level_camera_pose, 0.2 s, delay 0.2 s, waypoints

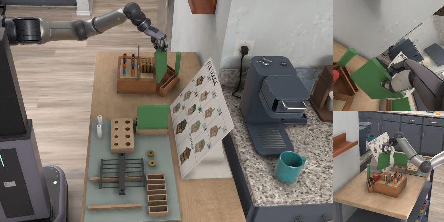R 23 836 1386, 16 99 -6, 94 -17 -30, 7, tips 13 30 104, 20 50 105, 5 50 105, -8 36 47. Base. Camera 1897, 4 65 76, 100 -6 0
R506709597516599494594483470007t500500500i500500500m500500500r500500500 B500500500

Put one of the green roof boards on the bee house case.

R508707615522598501598478503000t501513496i499493498m500494497r500499501 B500499500
